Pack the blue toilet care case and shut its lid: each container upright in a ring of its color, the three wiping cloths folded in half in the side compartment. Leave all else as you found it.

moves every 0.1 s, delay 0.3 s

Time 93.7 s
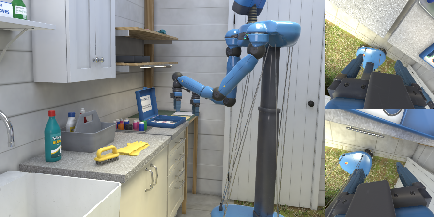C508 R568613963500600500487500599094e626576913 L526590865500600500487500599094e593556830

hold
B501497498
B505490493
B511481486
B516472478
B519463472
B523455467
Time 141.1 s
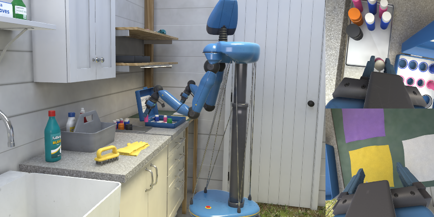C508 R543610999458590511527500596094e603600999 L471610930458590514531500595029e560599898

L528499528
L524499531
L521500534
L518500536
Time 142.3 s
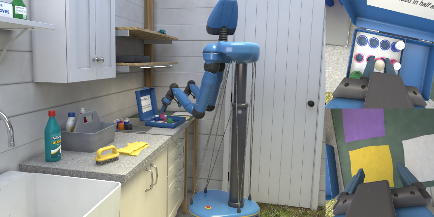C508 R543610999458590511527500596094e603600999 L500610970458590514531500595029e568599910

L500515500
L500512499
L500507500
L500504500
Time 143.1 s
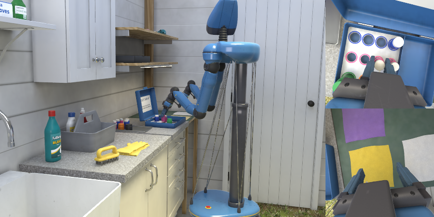C508 R543610999458590511527500596094e603600999 L501618972459590514532500595029e571600908

L502502499
L502504499
L501504500
L500505500
L500505500
L500505500
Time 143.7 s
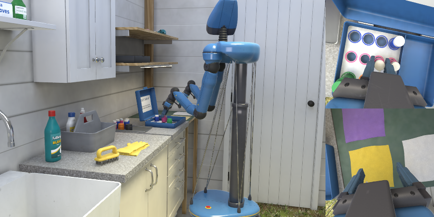C508 R543610999458590511527500596094e603600999 L501619972459590514531500595029e571600908

L500505500
L500505500
L500504500
L500504500
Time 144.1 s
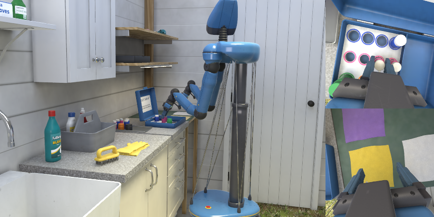C508 R542610999458590511527500596094e603600999 L501621972459590514532500595029e572601907

L500505500
L501505499
L501503499
L500500500
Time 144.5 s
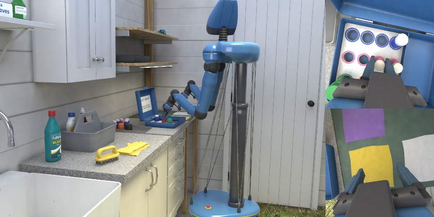C508 R543610999458590511527500596094e603600999 L501623972459590514532500595029e572601906

hold
hold
hold
hold
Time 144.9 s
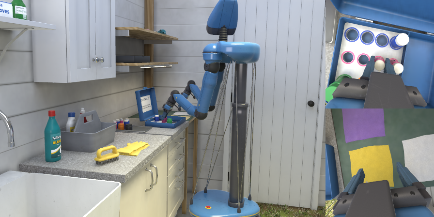C508 R543610999458590511527500596094e603600999 L501624972458590514532500595029e572601906

hold
L501500499500500500510
L501500499500500500506
hold
L500500500
hold
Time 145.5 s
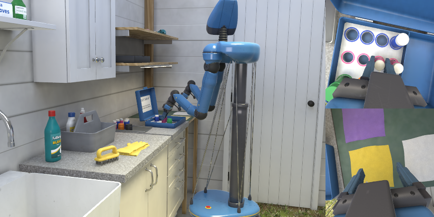C508 R542610999458590511527500596094e603600999 L501624972458590514532500595029e573601906

hold
L500496500
L500491500
L500485500
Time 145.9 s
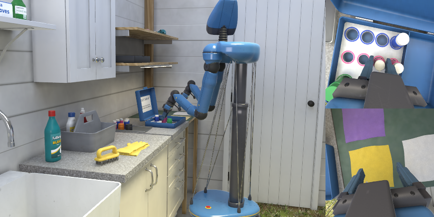C508 R543610999458590511527500596094e603600999 L501624972459590514532500595035e572601906

L500480500
L499479498
L497480495
L496486494
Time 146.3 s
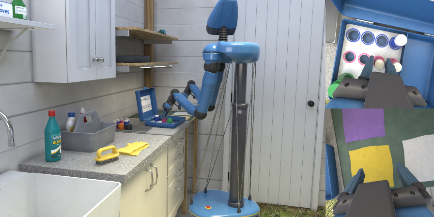C508 R543610999458590511527500596094e603600999 L501619972459590514532500595035e571600908

hold
hold
hold
hold
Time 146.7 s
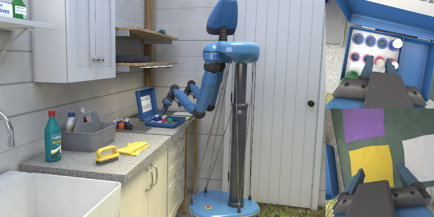C508 R543610999458590511527500596094e603600999 L500612970459590514532500595035e569600909

L495499493500499500509
L488499485
L483499478500499500500
L481499474500499500500
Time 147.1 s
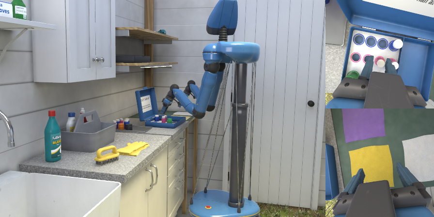C508 R543610999458590511527500596094e603600999 L499612969458590514531500595035e569600909

L479498471500498500500
L478498470
L477498470500498500500
L477498469
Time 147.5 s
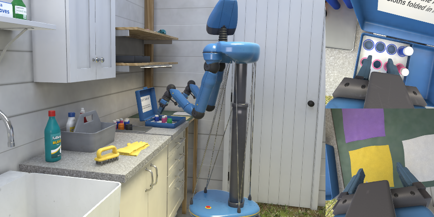C508 R542610999458590511527500596094e603600999 L490611958458590513529500596044e567600906

L477498469499498500500
L477498470
L477498471500498501500
L476499472500498501500
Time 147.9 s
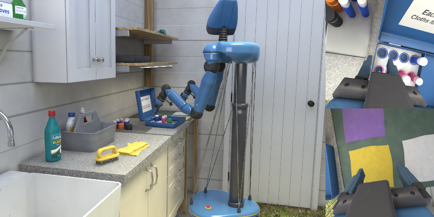C508 R543610999458590511527500596094e603600999 L478611943458590512526500596044e563599903

L473499476500498500500
L470499481499498500500
L467500487499498500500
L465500491500498500500
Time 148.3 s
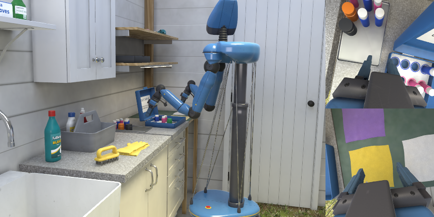C508 R543610999458590511527500596094e603600999 L468610933458590511524500597044e557598900

L464500493500498500500
L463500494500498501500
L463499494500498501500
L464499494500498500500
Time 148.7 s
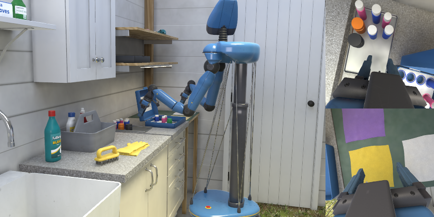C508 R542610999458590511527500596094e603600999 L453611928458590509521500598044e546593901

L466500494500498500500
L470500495500498501500
L477500497
L484501498500499501500
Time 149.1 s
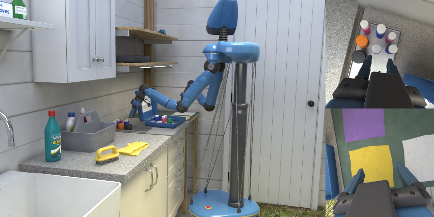C508 R542610999458590511527500596094e603600999 L436611926458590508518500598044e534585902

L492509499
L498518500
L501522500
L501519500
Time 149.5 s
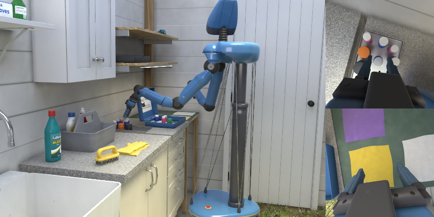C508 R542610999458590511527500596094e603600999 L429612925457590507517500599044e529581902

L500514500
L500511500
L501507500
L501504500
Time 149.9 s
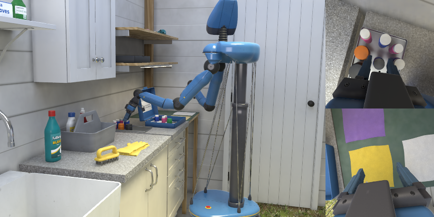C508 R542610999458590511527500596094e603600999 L429621925457590507517500599044e530582902

hold
hold
L500499500500500500485
hold
